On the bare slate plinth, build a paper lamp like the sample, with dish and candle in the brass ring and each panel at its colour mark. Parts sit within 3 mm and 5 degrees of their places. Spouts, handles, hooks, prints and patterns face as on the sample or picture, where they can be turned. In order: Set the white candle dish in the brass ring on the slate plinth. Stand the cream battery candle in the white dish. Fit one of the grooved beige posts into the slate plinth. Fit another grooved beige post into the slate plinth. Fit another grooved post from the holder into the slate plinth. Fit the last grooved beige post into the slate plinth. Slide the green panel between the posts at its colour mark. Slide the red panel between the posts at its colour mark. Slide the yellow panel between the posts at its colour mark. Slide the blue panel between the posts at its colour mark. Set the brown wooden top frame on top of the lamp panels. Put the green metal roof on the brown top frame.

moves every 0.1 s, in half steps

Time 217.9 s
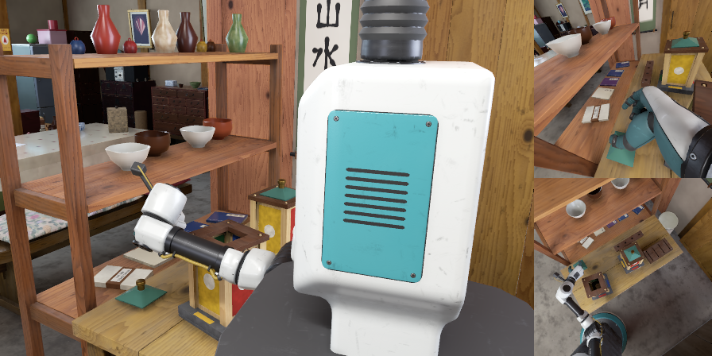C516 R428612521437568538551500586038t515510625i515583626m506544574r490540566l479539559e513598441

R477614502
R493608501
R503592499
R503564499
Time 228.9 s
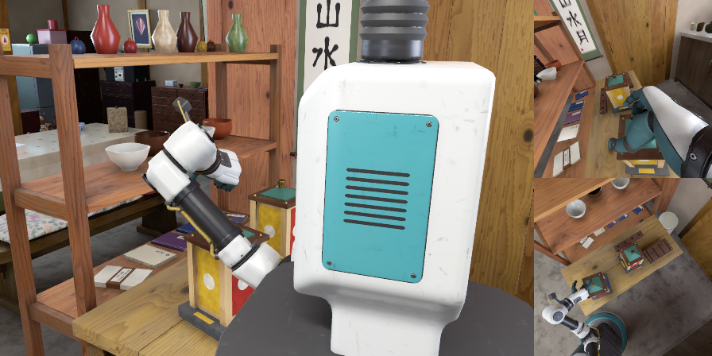C516 R467571502463564567587499549048t515504624i515589625m506544573r490540565l479539559e509599432

R465458490504524502500
R478472494502516501500
R487482494501510503500
R495490496
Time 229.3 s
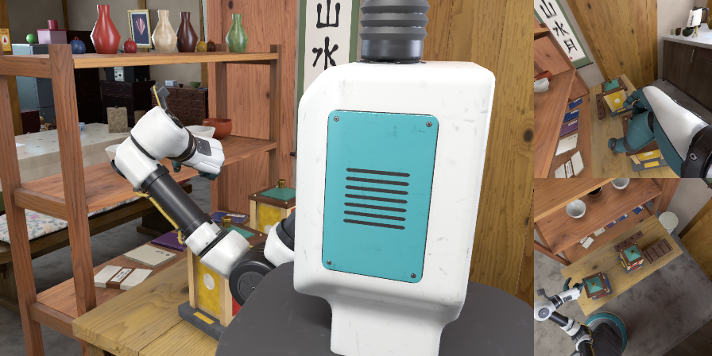C516 R462565501471563572593500537048t515504624i515589625m506544574r490540566l479539559e498594431

hold
hold
hold
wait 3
R504498497
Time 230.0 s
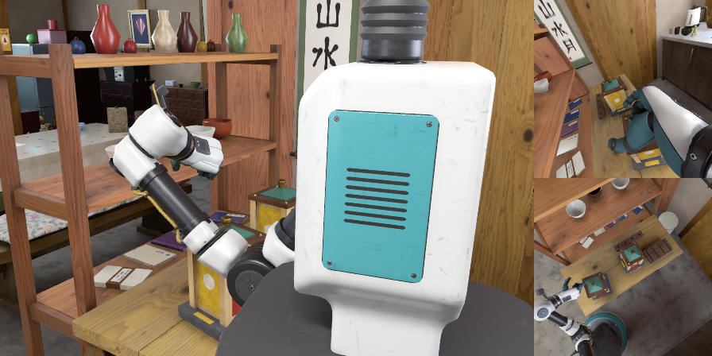C516 R462565501471563572593500537048t515504624i515589625m506544574r490540566l479539559e497594431

hold
hold
R502496496
hold
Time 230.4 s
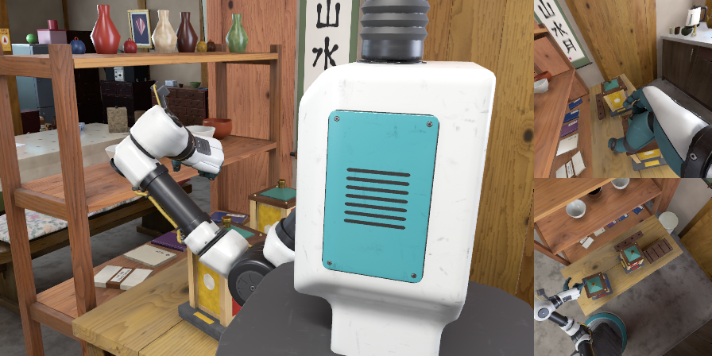C516 R462565501471563572593500537048t515504624i515589625m506544574r490540566l479539559e498594431

hold
hold
hold
hold
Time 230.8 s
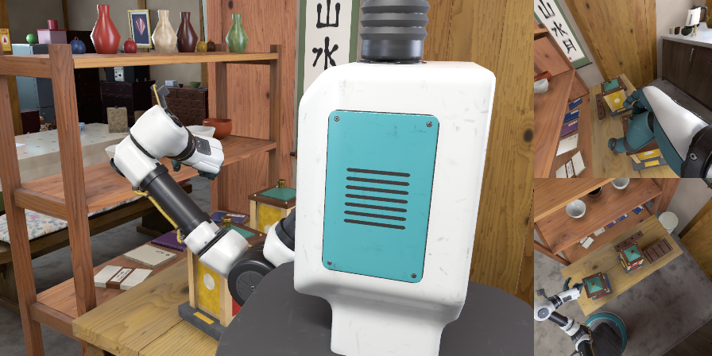C516 R462565501471563572593500537048t515504624i515589625m506544574r490540566l479539559e498594431

done
